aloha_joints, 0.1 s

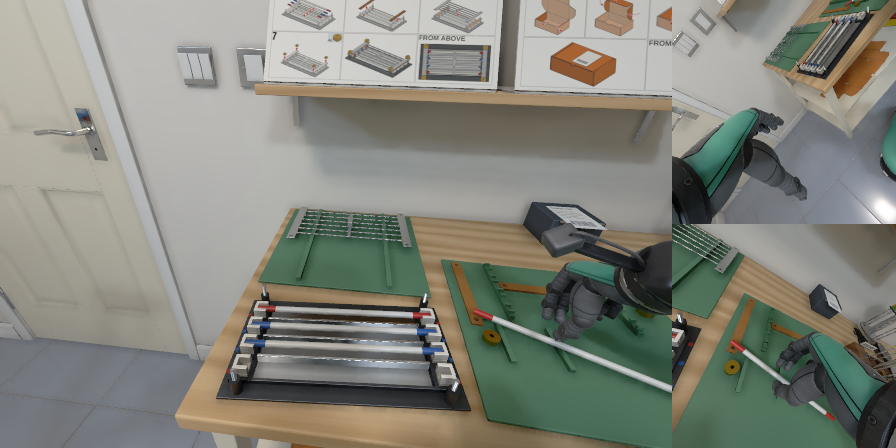R joints 130 97 -106 135 59 -81 70, 461 -362 892, 5 4 -100, 87 -49 2, 21, tips 15 29 124, 23 64 125, 6 66 125, -10 40 65, -21 39 59. L joints 111 126 -60 131 124 -83 -18, 304 386 1011, 0 1 -100, -86 50 1, 96, tips 15 12 123, 21 -106 124, 4 -106 125, -13 -107 122, -28 -104 102. Torso joints 141. Base. Head -6 14. Camera 214 -10 1202, 87 -10 -49, -10 -99 3
[1.938, 2.191, -1.053, 2.288, 2.156, -1.443, -0.317, 1.00, 0.015, 0.012, 0.123, 0.021, -0.106, 0.124, 0.004, -0.106, 0.125, -0.013, -0.107, 0.122, -0.028, -0.104, 0.102, 2.267, 1.690, -1.848, 2.364, 1.037, -1.411, 1.220, 0.22, 0.015, 0.029, 0.124, 0.023, 0.064, 0.125, 0.006, 0.066, 0.125, -0.010, 0.040, 0.065, -0.021, 0.039, 0.059, 0.141, 0.000, 0.000, 0.000, -0.105, 0.243]

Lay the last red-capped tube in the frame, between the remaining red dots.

[1.938, 2.190, -1.053, 2.288, 2.155, -1.443, -0.317, 1.00, 0.015, 0.012, 0.123, 0.021, -0.106, 0.124, 0.004, -0.106, 0.125, -0.013, -0.107, 0.122, -0.028, -0.104, 0.102, 2.329, 1.784, -1.907, 2.326, 1.021, -1.422, 1.148, 0.25, 0.015, 0.027, 0.124, 0.024, 0.066, 0.125, 0.006, 0.066, 0.125, -0.011, 0.040, 0.066, -0.021, 0.039, 0.059, 0.141, 0.000, 0.000, 0.000, -0.105, 0.243]
